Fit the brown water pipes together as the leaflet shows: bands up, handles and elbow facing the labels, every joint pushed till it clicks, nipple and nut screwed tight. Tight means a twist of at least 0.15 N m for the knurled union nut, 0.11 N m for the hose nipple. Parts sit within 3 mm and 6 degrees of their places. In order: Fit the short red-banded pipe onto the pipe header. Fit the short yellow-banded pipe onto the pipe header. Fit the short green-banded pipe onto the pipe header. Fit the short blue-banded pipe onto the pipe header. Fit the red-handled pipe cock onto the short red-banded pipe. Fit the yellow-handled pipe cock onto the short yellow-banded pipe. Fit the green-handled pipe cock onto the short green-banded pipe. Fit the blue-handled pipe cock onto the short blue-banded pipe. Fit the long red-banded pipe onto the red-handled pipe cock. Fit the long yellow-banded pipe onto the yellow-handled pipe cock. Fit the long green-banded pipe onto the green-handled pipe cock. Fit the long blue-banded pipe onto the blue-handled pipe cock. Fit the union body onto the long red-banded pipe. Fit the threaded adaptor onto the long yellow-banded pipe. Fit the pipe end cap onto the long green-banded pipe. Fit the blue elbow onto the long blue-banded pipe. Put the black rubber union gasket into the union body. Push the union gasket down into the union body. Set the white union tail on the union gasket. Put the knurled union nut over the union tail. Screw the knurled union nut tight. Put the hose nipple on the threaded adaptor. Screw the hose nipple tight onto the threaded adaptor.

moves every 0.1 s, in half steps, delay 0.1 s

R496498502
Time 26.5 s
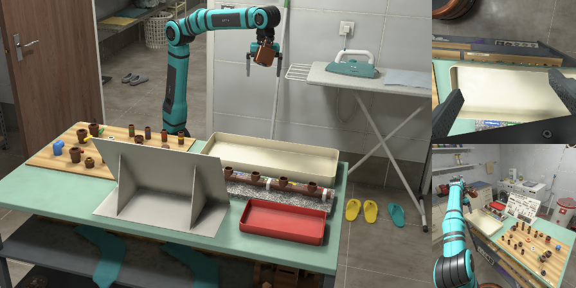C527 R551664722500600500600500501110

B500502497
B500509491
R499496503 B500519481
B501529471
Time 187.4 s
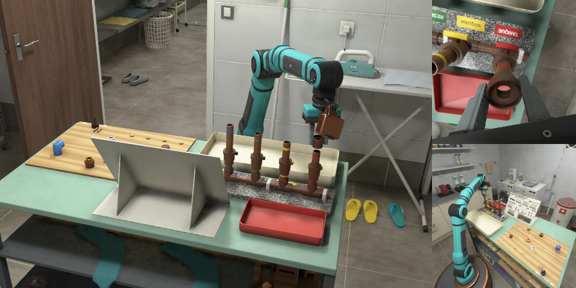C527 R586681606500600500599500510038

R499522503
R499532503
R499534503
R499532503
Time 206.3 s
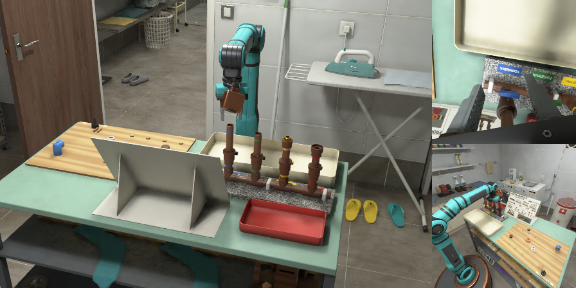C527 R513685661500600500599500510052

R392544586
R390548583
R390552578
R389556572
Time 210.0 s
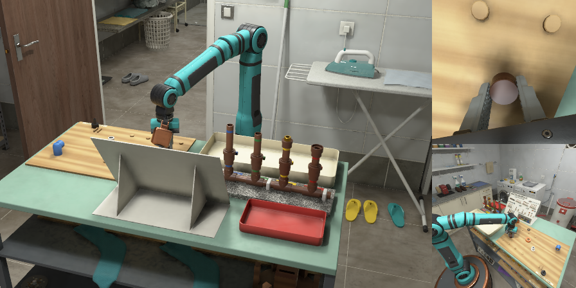C527 R453734692500600500599500510032

R504480498500500500490
R508460494
R523436479
R542416464
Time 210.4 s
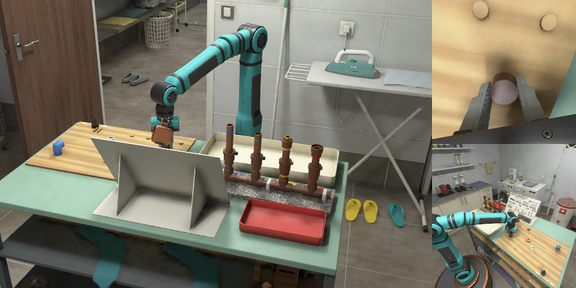C527 R454730691500600500599500510032

R560404446
R574400434
R582402428
R587406425
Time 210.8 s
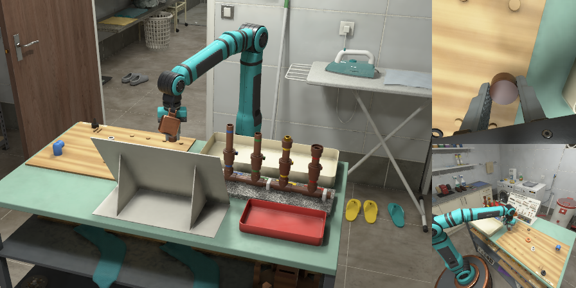C527 R464715682499600500599501510032

R592408425
R594408426
R596410429
R599412430
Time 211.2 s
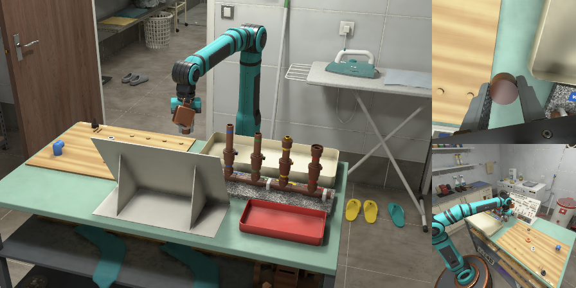C527 R479700670499600500599501510032

R601414434
R603414435
R606416435
R608418435
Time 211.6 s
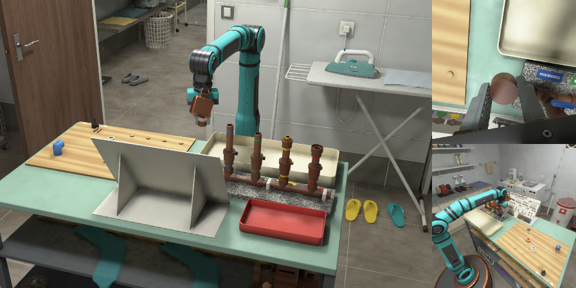C527 R495687659499600500599501510032

R608424430
R609430427499502498500
R608438421
R609448416
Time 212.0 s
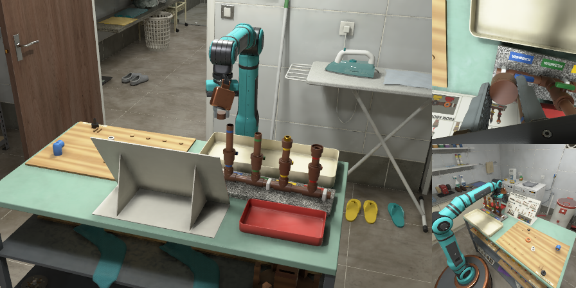C527 R512675647499600500600501510032

R607462408
R605476402
R598492403
R591504410
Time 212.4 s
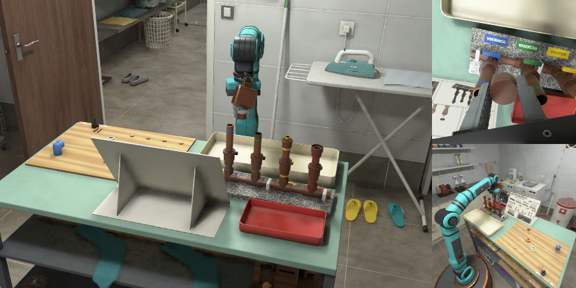C527 R529671632499600500600501509032

R569516430
R547522453
R525518478
R510510493
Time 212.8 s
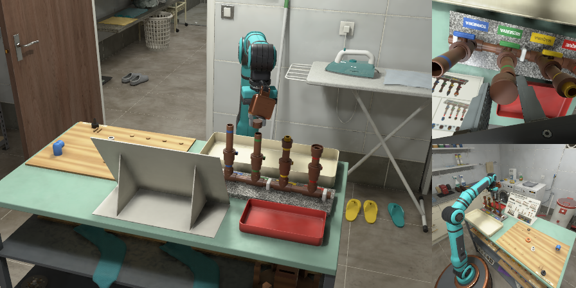C527 R538674622500600500600500509032

hold
hold
hold
hold
hold
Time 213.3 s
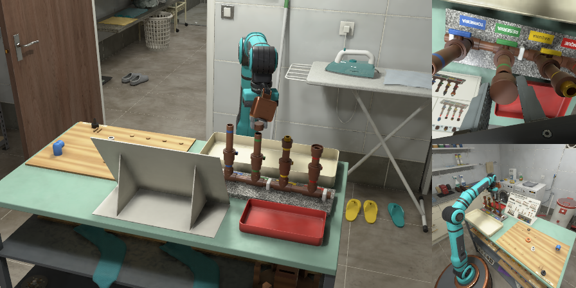C527 R539675622500600500600500509032

hold
R500496504
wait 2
R499508507
R499520507
R499530507
R500532504
R502530504
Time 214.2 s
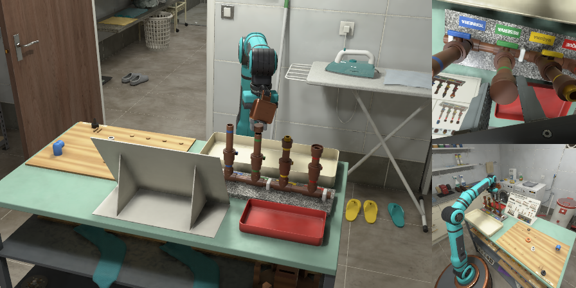C527 R538678622500600500600500509032

R502530504
R500530504
R500526504
R500518504
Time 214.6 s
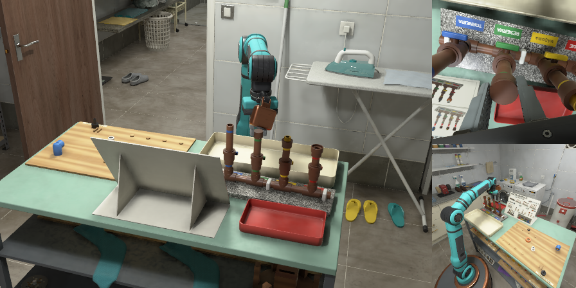C527 R539683622500600500600500510032

R499512503
R499502503
R499492503
R500490504
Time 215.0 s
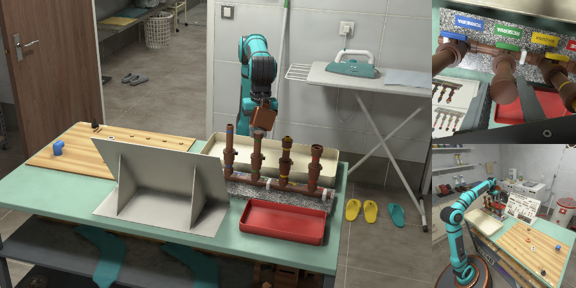C527 R539683622500600500600500510032

R500490504
hold
hold
R500496504
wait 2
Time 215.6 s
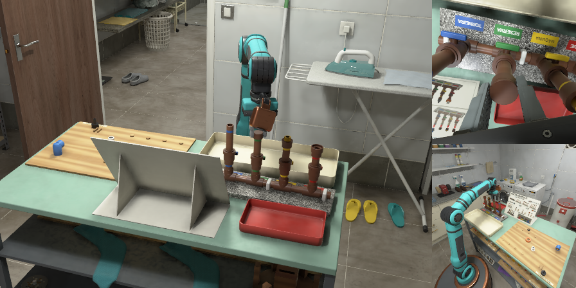C527 R539683622500600500600500510032

hold
R499496503500500500500
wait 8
R499496503500500500517
hold
